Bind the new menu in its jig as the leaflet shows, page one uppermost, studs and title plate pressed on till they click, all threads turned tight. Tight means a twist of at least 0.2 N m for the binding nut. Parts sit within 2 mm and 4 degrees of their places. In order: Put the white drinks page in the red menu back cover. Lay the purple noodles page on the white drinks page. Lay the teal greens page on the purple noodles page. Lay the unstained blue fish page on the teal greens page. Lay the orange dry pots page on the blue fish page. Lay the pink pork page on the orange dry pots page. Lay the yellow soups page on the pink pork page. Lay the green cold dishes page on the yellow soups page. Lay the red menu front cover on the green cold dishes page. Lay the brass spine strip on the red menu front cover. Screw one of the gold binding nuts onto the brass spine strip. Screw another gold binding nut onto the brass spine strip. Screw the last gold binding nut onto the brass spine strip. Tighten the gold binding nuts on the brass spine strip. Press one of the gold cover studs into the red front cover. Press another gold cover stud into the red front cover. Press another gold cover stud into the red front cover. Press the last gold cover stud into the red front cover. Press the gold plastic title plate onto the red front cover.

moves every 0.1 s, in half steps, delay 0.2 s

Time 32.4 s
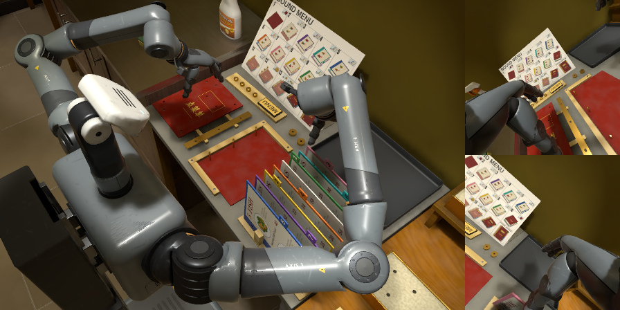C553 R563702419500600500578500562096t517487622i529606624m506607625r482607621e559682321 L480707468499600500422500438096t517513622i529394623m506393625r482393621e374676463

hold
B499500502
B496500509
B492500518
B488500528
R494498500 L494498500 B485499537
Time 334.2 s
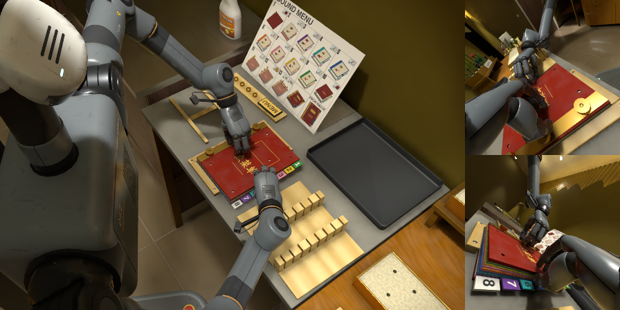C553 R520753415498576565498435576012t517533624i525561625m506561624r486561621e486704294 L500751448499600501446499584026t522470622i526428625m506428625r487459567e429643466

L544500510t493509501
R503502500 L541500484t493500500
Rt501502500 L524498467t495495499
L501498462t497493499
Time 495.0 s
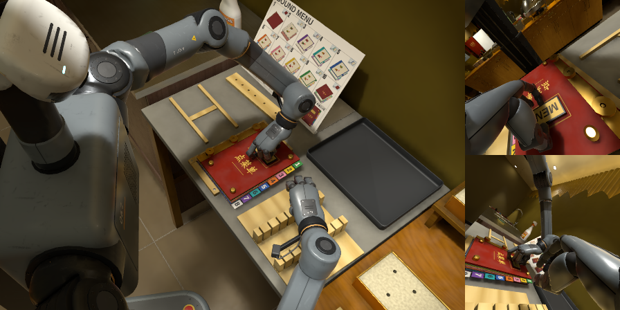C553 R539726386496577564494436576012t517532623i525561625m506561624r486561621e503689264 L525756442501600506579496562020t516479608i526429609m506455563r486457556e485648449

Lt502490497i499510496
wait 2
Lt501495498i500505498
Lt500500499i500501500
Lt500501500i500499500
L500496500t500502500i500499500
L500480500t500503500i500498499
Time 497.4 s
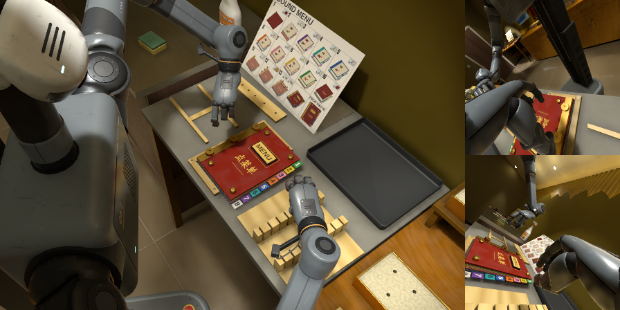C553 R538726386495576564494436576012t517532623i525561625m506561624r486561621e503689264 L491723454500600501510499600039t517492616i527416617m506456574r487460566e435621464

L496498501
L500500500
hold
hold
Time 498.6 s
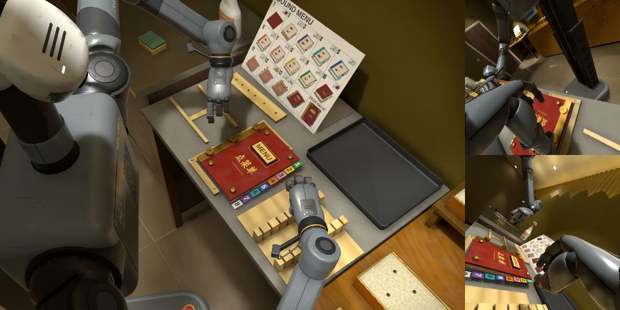C553 R538726386496577564494436576012t517532623i525561625m506561624r486561621e502689264 L488722455500600500502500600039t517492616i527416617m506456574r487460566e429619463

hold
hold
hold
hold
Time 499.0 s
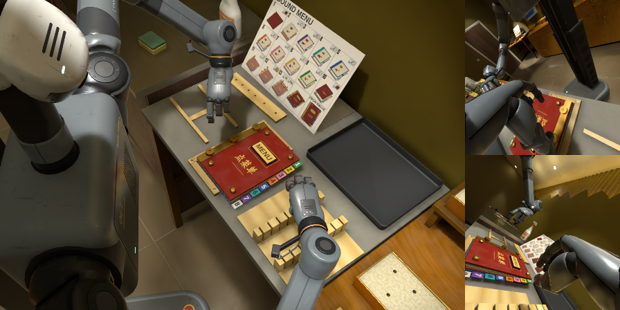C553 R538726386496577564494436576012t517532623i525561625m506561624r486561621e502689264 L488722455500600500502500600039t517492616i527416617m506456574r487460566e429619463

done
